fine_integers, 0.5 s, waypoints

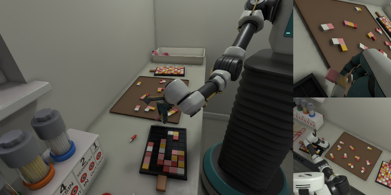R 546 -304 59, 0 -2 -100, -46 -89 1, 27, tips 15 18 124, 15 74 125, 6 45 62, -10 42 56, -22 41 51. Base. Camera 951 89 526, -54 -65 -53, -74 66 -7
54560,-30355,5858,30367,-7456,128,2713,1472,1754,12412,1507,7406,12528,649,4528,6220,-1018,4238,5598,-2176,4149,5082,0,0,0

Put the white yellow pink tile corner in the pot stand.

54705,-30131,5866,30367,-7414,135,1234,1602,2795,12297,1636,6233,12321,649,4530,6211,-1044,4230,5606,-2118,4101,5123,7090,9017,-1293
